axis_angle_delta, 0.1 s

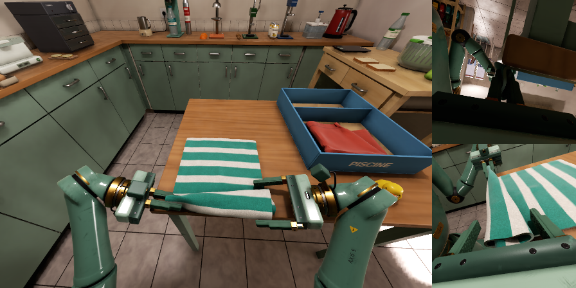R 389 -100 27, 7 93 -37, 100 -8 1, 93. L 376 111 24, 1 -94 -34, 100 1 -1, 10. Base. Head 3 46. Camera 231 4 395, 70 4 -72, 5 -100 0

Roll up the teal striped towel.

right position: -0.1 0.0 -0.4; rotation: -0.92 0.29 -0.26 0.1
left position: 0.0 0.0 0.0; rotation: 0.44 0.87 0.22 0.1; gripper: 0.5
base: 0.0 0.0 0.0
